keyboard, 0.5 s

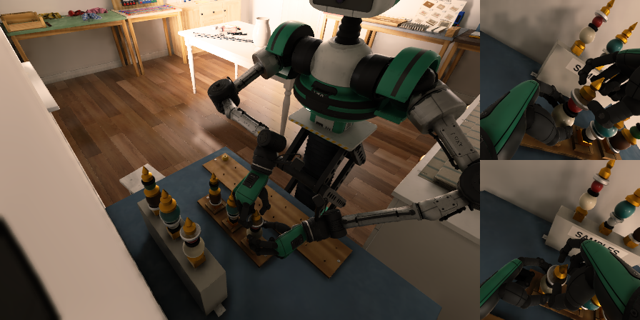R 46 569 403, 15 97 -21, -76 -2 -65, 22, tips 16 20 107, 24 72 109, 6 44 71, -9 40 62, -21 39 56. L 50 628 399, -82 33 46, 49 -1 87, 39, tips 15 -17 125, 24 -70 126, 6 -71 125, -9 -41 58, -21 -40 53. Base. Camera 702, 0 66 76, 100 -1 0

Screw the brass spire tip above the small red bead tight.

R> d1 s1 q49 x2 thumb 0 2 -1 index -3 -1 0 middle 0 0 1 ring -1 0 3 little 1 0 3 L> f1 x15 ring -1 -1 0 little -1 -2 -2
